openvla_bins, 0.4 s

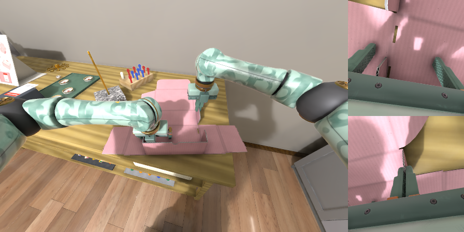R 111 -35 531, 0 64 77, 100 -2 2, 3. L -78 86 488, 0 44 90, 100 0 0, 110. Base. Head 0 46. Camera 427, 0 -70 -72

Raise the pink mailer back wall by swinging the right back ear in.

128 135 110 186 127 130 9 128 128 128 128 128 128 255 128 128 128 128 128
